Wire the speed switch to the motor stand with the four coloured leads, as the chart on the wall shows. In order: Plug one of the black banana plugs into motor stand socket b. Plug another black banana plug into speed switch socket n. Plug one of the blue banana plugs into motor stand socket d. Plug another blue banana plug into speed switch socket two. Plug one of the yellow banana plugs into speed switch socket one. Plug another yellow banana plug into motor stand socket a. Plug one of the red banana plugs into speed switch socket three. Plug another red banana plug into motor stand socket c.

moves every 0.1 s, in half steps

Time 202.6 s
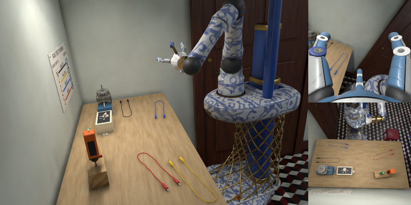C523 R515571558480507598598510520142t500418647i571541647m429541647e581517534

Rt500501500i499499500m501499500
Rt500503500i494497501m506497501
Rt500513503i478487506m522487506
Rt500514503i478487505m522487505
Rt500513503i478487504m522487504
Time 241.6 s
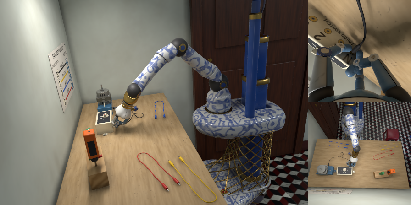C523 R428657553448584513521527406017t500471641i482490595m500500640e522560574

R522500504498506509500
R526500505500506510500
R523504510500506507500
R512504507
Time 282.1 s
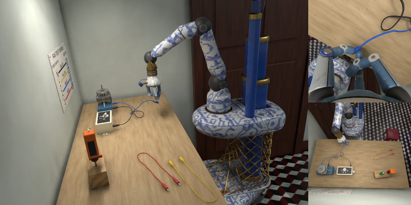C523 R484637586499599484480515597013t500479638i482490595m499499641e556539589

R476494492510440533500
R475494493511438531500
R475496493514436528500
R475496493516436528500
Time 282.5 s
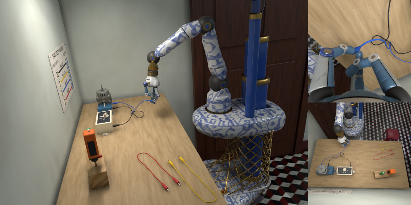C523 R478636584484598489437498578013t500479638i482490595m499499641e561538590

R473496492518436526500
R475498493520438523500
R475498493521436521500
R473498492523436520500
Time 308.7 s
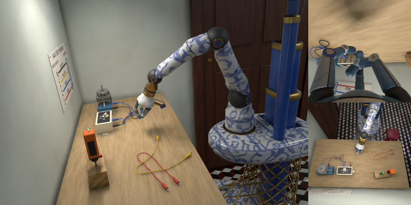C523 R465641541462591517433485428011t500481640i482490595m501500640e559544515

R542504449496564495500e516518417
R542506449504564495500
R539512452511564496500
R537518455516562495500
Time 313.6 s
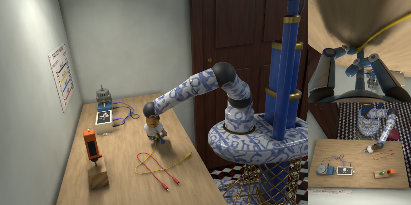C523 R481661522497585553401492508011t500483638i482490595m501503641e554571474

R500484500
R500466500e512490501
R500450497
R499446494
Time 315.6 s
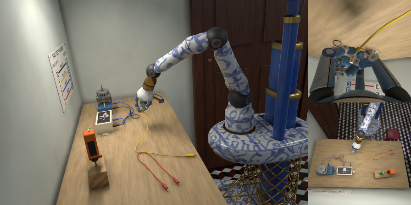C523 R464636554462590519428484432011t500482638i482490595m501502641e558544517

R463500575514450501500
R462500576519452502500
R464502573523452500500
R462504572524452498500
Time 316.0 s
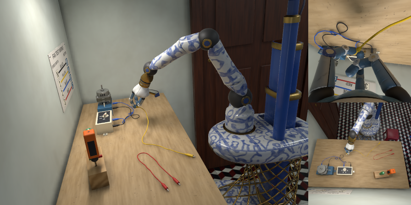C523 R455636570456588517457496410011t500482638i482490595m501502641e551546528

R461510574525454497500e461520541
R461514574527454498500e462524544
R462524572527454498500e464526550
R462534566526454499500e465528556
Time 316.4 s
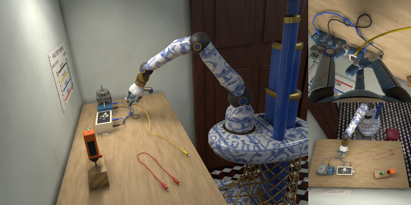C523 R447640585452586518489515402011t500482638i482490595m501502641e543551537

R459550534523458503500
R458562496520462503500
R463562454513474503500
R469554428506486502500
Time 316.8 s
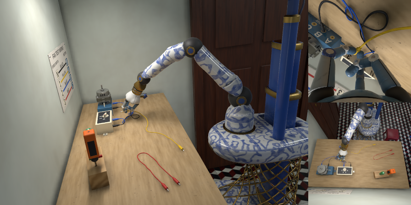C523 R439651582447583517511526404011t500482638i482490595m501502641e537557544

R476544416503492502500
R481536420
R486526436
R490518454
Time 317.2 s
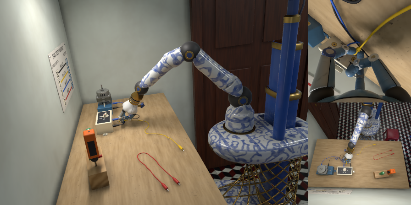C523 R435658568446583516513527405011t500482638i482490595m501502641e532559536

R494508475
hold
R501500498
hold
hold
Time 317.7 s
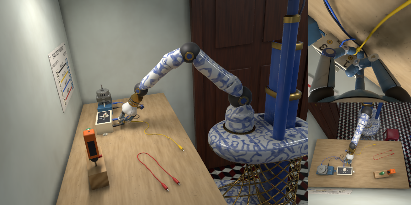C523 R435659565446583516513527405011t500482638i482490595m501502641e532560534

R494494498500500497500
R489488494501502496500
R485490493502502497500
R482494494
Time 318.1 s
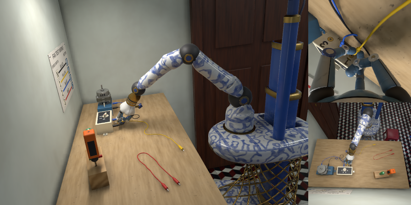C523 R432657564448584517513528405011t500482638i482490595m501502641e531561532

R484498498
R486498499
R487500497500500503500
R485500496499498504500
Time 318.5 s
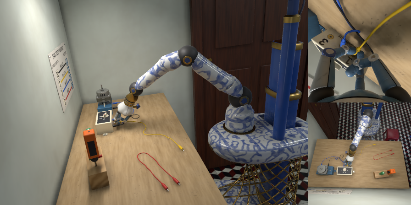C523 R429657564447583517513528405011t500482638i482490595m501502641e529563531

R485500496499498504500
R482500497
hold
hold
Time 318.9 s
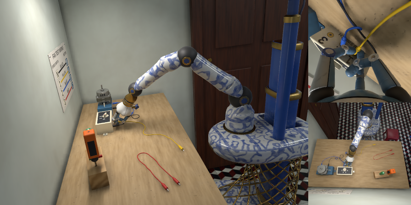C523 R428657564446582517513528405012t500482638i482490595m503501639e528564532

R494500498
hold
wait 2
Rt500482504m499499500
Rt500482501m497498500
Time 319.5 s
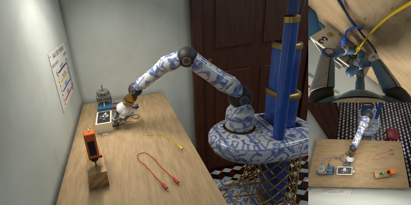C523 R427657564446582517513528405013t500480638i482490595m504500639e528564531

R496500499t500486499m495498501
Rt500495499m494499502
Rt500503501m495499503
Rt500504502
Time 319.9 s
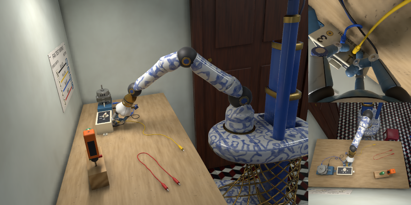C523 R427657563446582517513528405021t500466639i482490595m499500641e527564531

Rt500504502m500499501
Rm504498499
Rt500501501m507498497
Rm509498495
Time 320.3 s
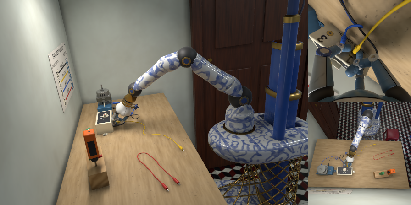C523 R427657563446582517513528405018t500470641i482490595m500501641e528564531

Rm509497493
Rm506497493
R503500500m500497496
R513500500499498502500m494497500
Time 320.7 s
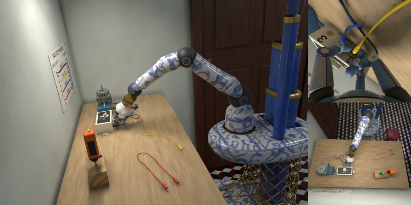C523 R427657563446582517513528405022t500470642i482490595m507499635e528564531

R523500503m489498504
R526500505499498502500m486500507
R522502507m488501508
R514502505500498500500m496502505
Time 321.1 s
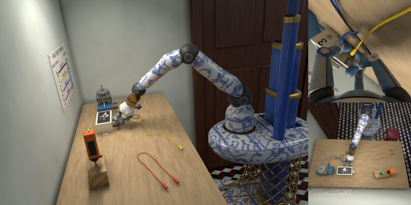C523 R431657564444582515514528405022t500470642i482490595m494499642e531561534

Rm505503502
Rm515502496
Rm518500493
Rt500489501m509498495
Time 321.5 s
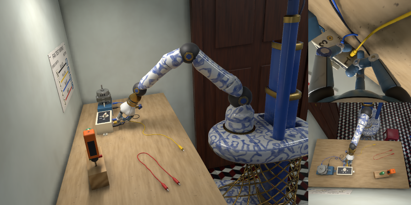C523 R432658564444582515515528405021t500470642i482490595m504503642e531560535

Rt500509499m499497498
Rt500520499m494498500
Rt500520499m494499501
Rt500515499
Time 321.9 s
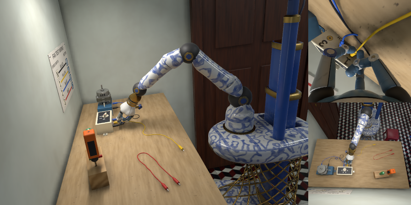C523 R432658564445582515515528405011t500482642i482490595m503501640e531560535

Rt500517494m495498501
Rt500524487m494496500
Rt500524486m493492499
Rt500523486m493486498
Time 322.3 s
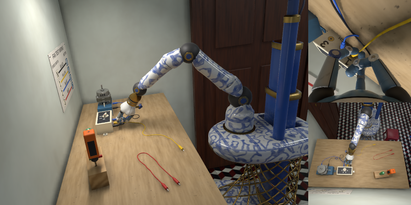C523 R432657565444582516514528405008t500490642i482490595m501506640e531560535

Rt500520487m496484498
Rt500517489m500482498
hold
hold
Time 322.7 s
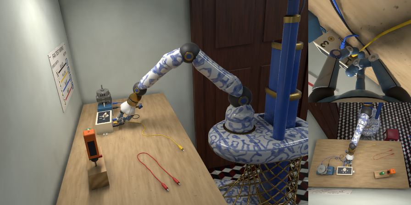C523 R432657565445582516514528405008t500489644i482490595m501505642e531560535

R498498499
R496494502
hold
R493498500
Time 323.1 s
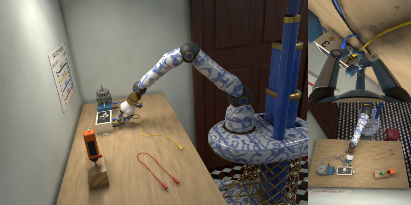C523 R432657565445582515515528405008t500489644i482490595m501505642e531560535

R491498498
R490498497
R488500496
hold
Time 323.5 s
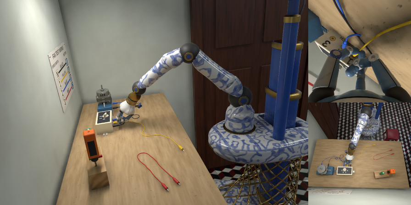C523 R432657566445582516514528405008t500489643i482490595m503505642e531561535

R491500495
hold
hold
R491500495
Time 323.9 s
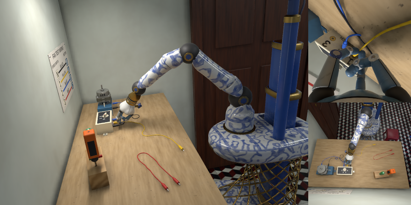C523 R431657566445582516514528405008t500490643i482490595m503505641e531561535

R489498494
R488498493
R486500492
R486500492e493506492
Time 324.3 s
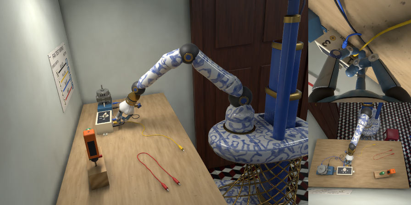C523 R431656566445582516514528405009t500490643i482490595m504505641e530561535

R485500493e495506494
Re497506498
hold
R492500494
